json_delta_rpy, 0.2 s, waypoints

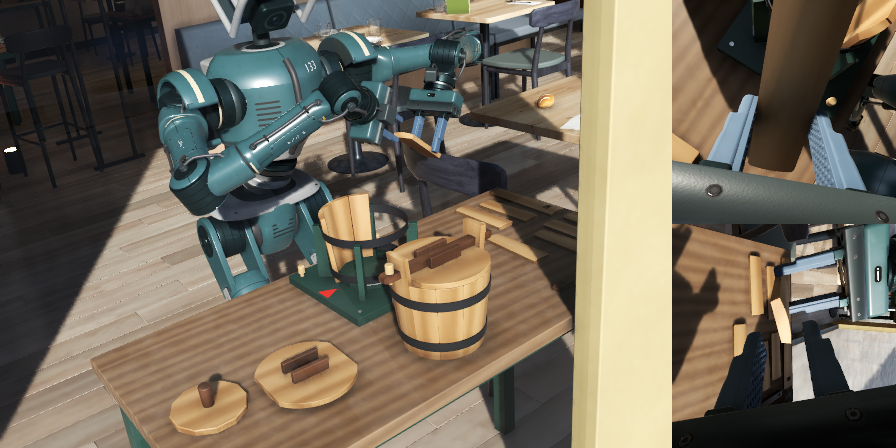R 392 68 319, -29 77 -57, -20 53 82, 30. L 351 181 241, 20 -54 -82, -94 -34 0, 40. Base. Camera 1504 -810 756, -77 49 -41, 58 81 -11

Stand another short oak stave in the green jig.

{"right": {"position": {"x": -4.8, "y": 14.0, "z": -11.5}, "rotation": {"roll": -0.2, "pitch": -0.2, "yaw": -0.2}, "grip": 0.20}, "left": {"position": {"x": 0.1, "y": 0.1, "z": 0.0}, "grip": 0.28}, "base": {"forward": -0.1, "left": 0.1, "turn_left": 0.0}}
